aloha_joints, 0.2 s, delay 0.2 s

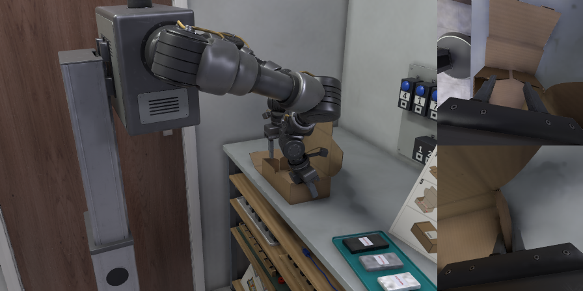R joints 70 3 -118 75 -51 -36 -14, 555 -59 29, 42 -3 -91, -8 -100 0, 9. L joints 76 17 -108 72 -65 -6 51, 558 171 82, 2 0 -100, 100 -9 2, 58. Torso joints 928. Base. Camera -162 -1043 707, 33 86 -39, 93 -37 -4
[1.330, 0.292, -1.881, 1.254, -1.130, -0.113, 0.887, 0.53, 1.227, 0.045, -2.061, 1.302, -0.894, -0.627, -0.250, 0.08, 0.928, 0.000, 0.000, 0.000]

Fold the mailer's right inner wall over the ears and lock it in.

[1.319, 0.281, -1.888, 1.213, -1.119, -0.097, 0.861, 0.53, 1.177, 0.006, -2.084, 1.181, -0.851, -0.601, -0.299, 0.06, 0.926, 0.000, 0.000, 0.000]
